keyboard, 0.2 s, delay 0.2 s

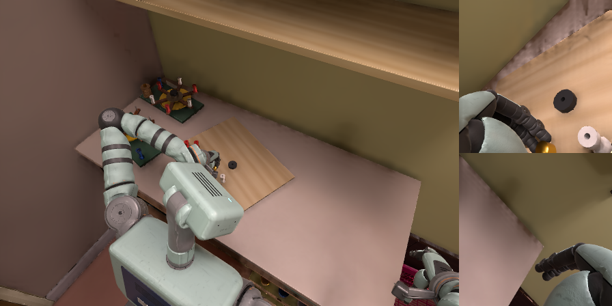R 360 587 126, -1 100 0, 53 0 85, 81, tips 13 -10 103, 18 89 104, 3 90 105. L -85 839 579, 1 100 0, -41 0 -91, 10, tips 13 -28 104, 20 -50 105, 5 -50 105. Base. Camera 919, -2 79 61, 100 3 0

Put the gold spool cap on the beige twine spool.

L> a40 r6 w32 q2 x10
